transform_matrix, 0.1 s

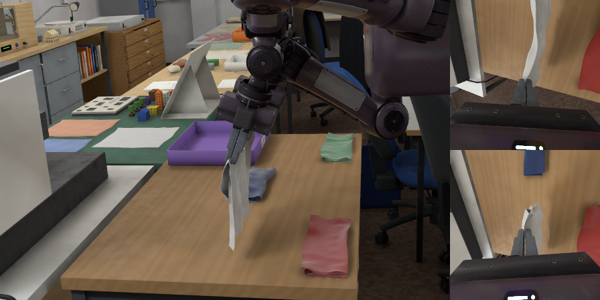R 401 -76 219, 36 -4 -93, -93 9 -36, 2. L 416 102 221, 37 -3 -93, -92 10 -37, 2. Base. Camera 275 1360 618, 12 -95 -29, -99 -10 -7
right matrix: -0.104 -0.927 0.361 0.401 -0.995 0.094 -0.044 -0.076 0.007 -0.363 -0.932 0.219; gripper: 0.002
left matrix: -0.102 -0.924 0.368 0.416 -0.995 0.096 -0.034 0.102 -0.003 -0.370 -0.929 0.221; gripper: 0.002
base: 0.000 0.000 0.000

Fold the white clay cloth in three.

right matrix: -0.104 -0.927 0.361 0.401 -0.995 0.095 -0.044 -0.076 0.006 -0.364 -0.931 0.219; gripper: 0.004
left matrix: -0.102 -0.924 0.369 0.416 -0.995 0.096 -0.034 0.102 -0.004 -0.370 -0.929 0.221; gripper: 0.004
